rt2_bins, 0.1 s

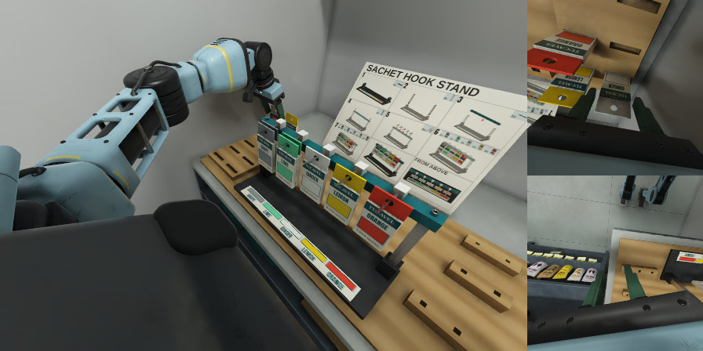R 392 -163 1069, 0 0 -100, -34 94 0, 32. L 647 593 968, 38 0 -93, 0 100 0, 66. Base. Head 51 41. Camera 174 66 1297, 47 58 -66, 78 -63 0

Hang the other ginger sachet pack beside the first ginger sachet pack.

0 128 128 128 128 128 128 180 128 128 125 128 128 128 103 128 128 128 128 128
